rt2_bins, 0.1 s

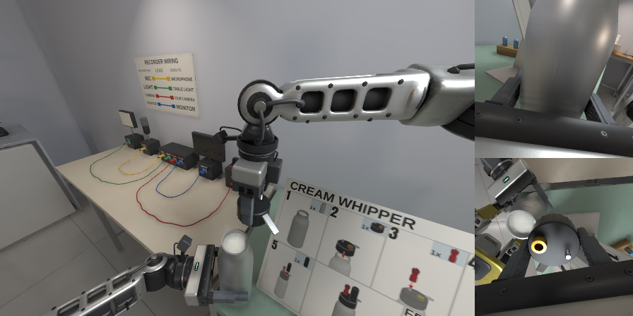R 374 -76 253, -1 0 -100, 87 -50 0, 69. L 331 -48 80, -15 -99 1, -99 15 0, 78. Base. Camera 131 -12 500, 88 -11 -47, -12 -99 0

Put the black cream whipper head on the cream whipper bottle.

0 119 138 126 128 128 128 118 128 128 128 128 128 128 98 128 128 128
